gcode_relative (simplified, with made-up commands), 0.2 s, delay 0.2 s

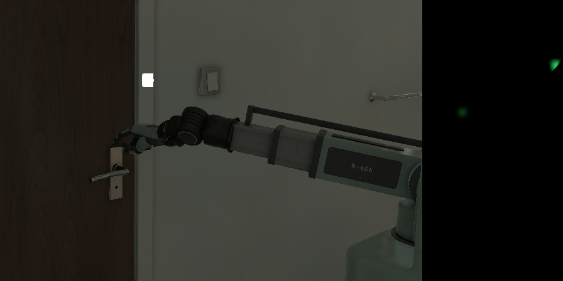R 744 295 1070, 53 2 -85, 85 4 53, 0, tips 33 78 94, 29 110 121, 5 40 64, -10 37 59. Camera -458 1206 1430, 69 -69 -20, -70 -71 3

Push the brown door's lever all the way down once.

G91 G1 X1.7 Y2.6 Z-2.2
